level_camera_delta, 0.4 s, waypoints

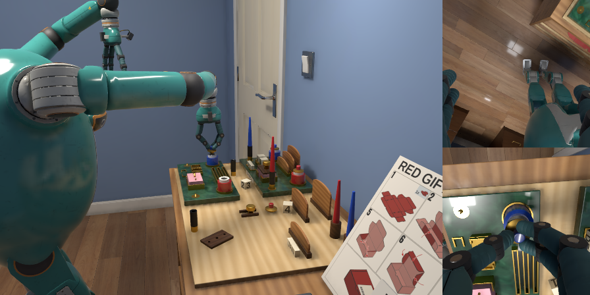R -49 397 1263, 3 100 1, 99 -3 17, 2, tips 0 -10 145, 12 8 146, -12 10 146. L -392 124 1352, 0 100 -1, 62 -1 -78, 126, tips 0 75 145, 12 -74 147, -12 -74 147. Base. Camera 507, -1 31 95, 100 3 0

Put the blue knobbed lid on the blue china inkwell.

R500504500500500499498t500504499i500498499m500495498 L500500500 B500500500
